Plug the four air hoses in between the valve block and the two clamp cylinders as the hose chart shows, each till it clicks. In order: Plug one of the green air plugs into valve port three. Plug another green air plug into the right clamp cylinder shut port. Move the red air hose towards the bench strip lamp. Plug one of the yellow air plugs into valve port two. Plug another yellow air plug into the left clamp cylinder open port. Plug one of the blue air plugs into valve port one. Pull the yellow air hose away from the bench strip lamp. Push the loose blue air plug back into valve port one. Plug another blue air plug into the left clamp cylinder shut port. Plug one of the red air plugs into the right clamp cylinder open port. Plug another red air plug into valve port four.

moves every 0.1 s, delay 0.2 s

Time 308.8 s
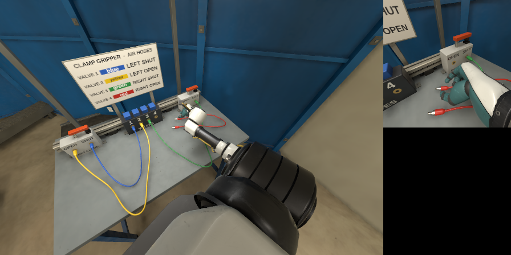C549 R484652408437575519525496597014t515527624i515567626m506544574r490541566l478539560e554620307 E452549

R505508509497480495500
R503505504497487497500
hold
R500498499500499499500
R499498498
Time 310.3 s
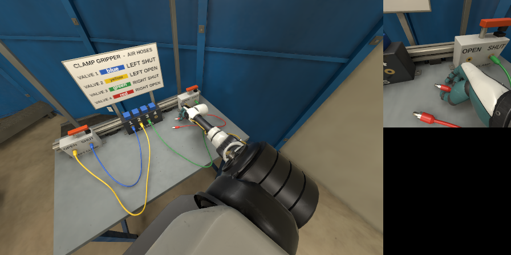C549 R481668416441581496493500600014t515527624i515567626m506544574r490541566l478539560e541615319 E452549

hold
Rt499504500i500495500
hold
Rt499504500i500494500
Rt499504500i500494500
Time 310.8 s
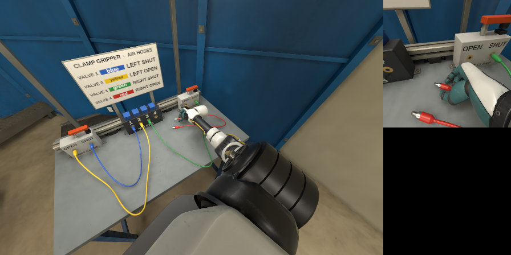C549 R480669417441581496493500600011t516528624i516566626m506544574r490541566l478539560e539616319 E452549

Rt499504500i500494500
Rt499504500i501494500
Rt499501500i500497499
Rt499508498i501490497m500500499r500500499l501500499
Rt500514495i502484494m500500497r500500497l501500497
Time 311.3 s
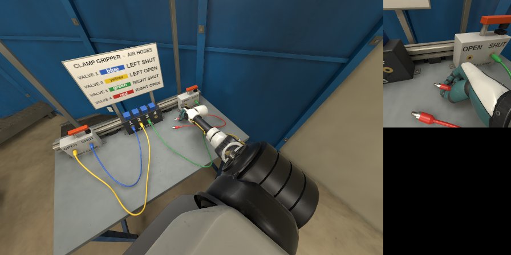C549 R480669417441581497493499600005t516532625i516560627m506544574r490541566l478539560e539616319 E452549

Rt501519493i504481492
R500499498m500500497r500500497l501500497
R500494498t500519493i503480492m500500497r500500497l501501497
R500488499m500500497
R500479499t500514496i500486495m500500497r500500497l500500498
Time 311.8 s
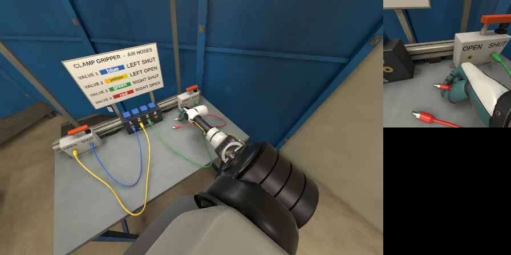C549 R480669416441581496493500600003t516533624i519558626m506544571r490541562l479539556e539616319 E452549

R500475499t501509498i502491497m500500497r500500497l500500498
R500481498m500500497l500500498
Rm500500497r499501498l500501498
Rm500500497
hold
